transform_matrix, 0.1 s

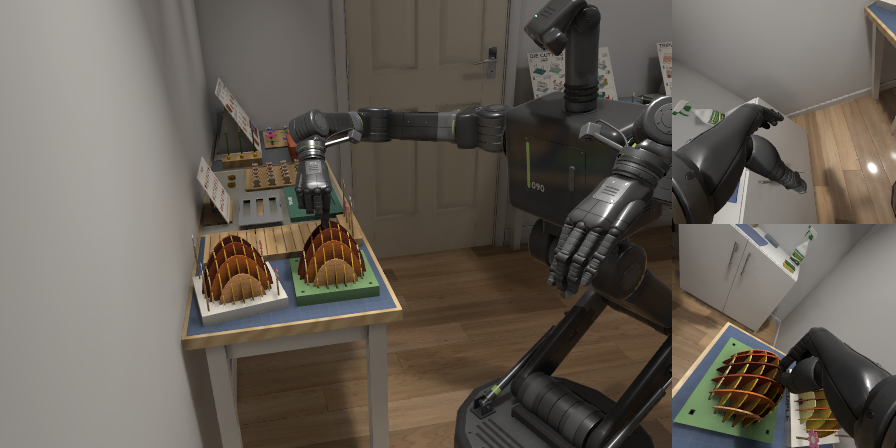R 530 -243 149, 4 11 -99, 42 90 12, 0, tips 15 39 124, 17 51 126, 6 45 63, -10 43 56, -22 42 51. L 384 301 230, 0 0 -100, -100 0 0, 96, tips 15 12 123, 21 -106 124, 4 -106 125, -13 -107 122, -28 -104 102. Base. Camera 1027 755 629, -43 -81 -40, -87 49 -5
right matrix: -0.907 0.419 0.042 0.530 0.421 0.900 0.113 -0.243 0.010 0.120 -0.993 0.149; gripper: 0.000; thumb: 0.015 0.039 0.124; index: 0.017 0.051 0.126; middle: 0.006 0.045 0.063; ring: -0.010 0.043 0.056; little: -0.022 0.042 0.051
left matrix: 0.001 -1.000 -0.002 0.384 -1.000 -0.001 0.000 0.301 0.000 0.002 -1.000 0.230; gripper: 0.096; thumb: 0.015 0.012 0.123; index: 0.021 -0.106 0.124; middle: 0.004 -0.106 0.125; ring: -0.013 -0.107 0.122; little: -0.028 -0.104 0.102
base: 0.000 0.000 0.000

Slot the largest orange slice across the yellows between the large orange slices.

right matrix: -0.907 0.419 0.041 0.531 0.421 0.900 0.113 -0.242 0.010 0.120 -0.993 0.153; thumb: 0.015 0.038 0.124; index: 0.016 0.053 0.126; ring: -0.011 0.043 0.056; little: -0.022 0.042 0.050
left matrix: 0.001 -1.000 -0.001 0.384 -1.000 -0.001 0.000 0.301 0.000 0.001 -1.000 0.230
